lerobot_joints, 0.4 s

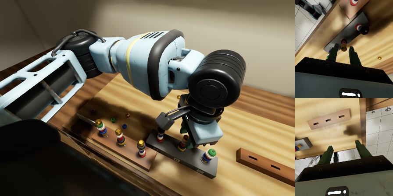R joints 125 72 -81 128 100 -99 58, 389 -318 962, -1 0 -100, -1 -100 0, 70. L joints 120 16 -82 113 93 -97 -138, 390 8 933, 1 0 -100, 82 57 0, 34. Torso joints 367. Base. Camera 199 35 1268, 61 30 -74, 45 -90 0
{"right_j1.pos": 125.0, "right_j2.pos": 71.6, "right_j3.pos": -81.5, "right_j4.pos": 128.3, "right_j5.pos": 100.1, "right_j6.pos": -99.4, "right_j7.pos": 58.4, "right_grip.pos": 64, "left_j1.pos": 120.0, "left_j2.pos": 15.8, "left_j3.pos": -82.4, "left_j4.pos": 113.2, "left_j5.pos": 92.7, "left_j6.pos": -96.9, "left_j7.pos": -137.8, "left_grip.pos": 30, "t1.pos": 367.4, "forward.pos": 0.0, "left.pos": 0.0, "turn_left.pos": 0.0}

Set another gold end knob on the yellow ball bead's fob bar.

{"right_j1.pos": 125.0, "right_j2.pos": 71.6, "right_j3.pos": -81.5, "right_j4.pos": 128.3, "right_j5.pos": 100.1, "right_j6.pos": -99.4, "right_j7.pos": 58.4, "right_grip.pos": 64, "left_j1.pos": 120.7, "left_j2.pos": 15.7, "left_j3.pos": -81.5, "left_j4.pos": 113.0, "left_j5.pos": 93.7, "left_j6.pos": -97.6, "left_j7.pos": -137.9, "left_grip.pos": 31, "t1.pos": 367.4, "forward.pos": 0.2, "left.pos": 0.0, "turn_left.pos": 0.0}
